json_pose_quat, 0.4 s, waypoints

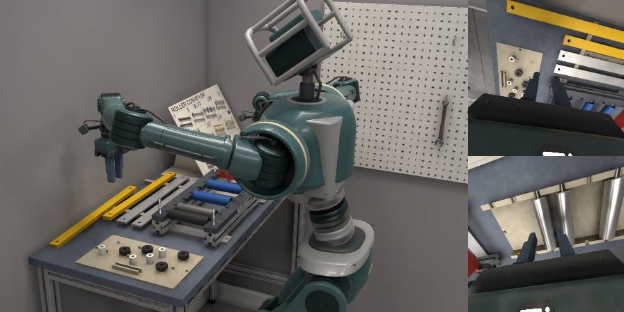R 336 -493 876, 0 0 -100, -1 -100 0, 38. L 538 127 986, 0 1 -100, -1 -100 -1, 26. Base. Camera -354 1345 1586, 37 -86 -34, -92 -40 1
{"right": {"position": [0.336, -0.493, 0.876], "rotation": [0.001, 1.000, -0.003, 0.002], "gripper": 0.038}, "left": {"position": [0.538, 0.127, 0.986], "rotation": [0.003, -1.000, 0.005, -0.001], "gripper": 0.026}, "base": [0.000, 0.000, 0.000]}

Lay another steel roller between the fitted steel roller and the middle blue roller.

{"right": {"position": [0.336, -0.493, 0.826], "rotation": [0.001, 1.000, -0.003, 0.000]}, "left": {"position": [0.538, 0.127, 0.987]}}
